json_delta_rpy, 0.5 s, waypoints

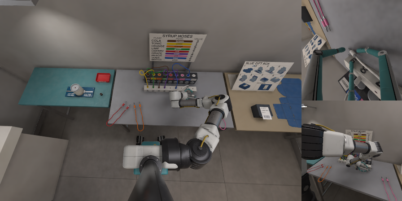R 540 -410 29, 28 -73 -63, 60 64 -48, 49, tips 0 -31 199, 22 13 198, -31 17 199. Base. Head 0 68. Camera 27 -7 1169, 38 0 -93, 0 -100 0

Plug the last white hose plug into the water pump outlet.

{"arm": {"position": {"x": -20.4, "y": 4.9, "z": 16.2}, "rotation": {"roll": -0.7, "pitch": 0.2, "yaw": 0.1}, "grip": 0.50, "thumb": {"thumb_x": 0.0, "thumb_y": -0.7, "thumb_z": 0.0}, "index": {"index_x": 38.1, "index_y": 24.3, "index_z": 1.9}, "middle": {"middle_x": -9.3, "middle_y": 9.8, "middle_z": 2.2}}, "base": {"forward": 0.1, "left": 0.0, "turn_left": 0.0}}
